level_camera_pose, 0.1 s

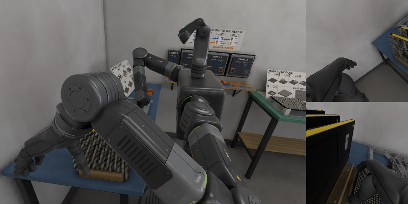R -151 541 717, -8 92 -37, -98 -1 18, 84, tips 15 -3 124, 23 96 126, 6 97 126, -10 40 66, -21 39 60. L -184 302 258, 0 100 0, 99 0 -13, 96, tips 15 12 123, 21 -106 124, 4 -106 125, -13 -107 122, -28 -104 102. Base. Camera 651, 3 44 90, 100 -7 0
R462635429492592463402499518084t500500500i500500500m500500500r500500500l500500500 L454575314500600500599500487096t500500500i500500500m500500500r500500500l500500500 B500500500

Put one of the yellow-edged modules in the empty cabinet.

R464636426493592460401497512084 L454575315
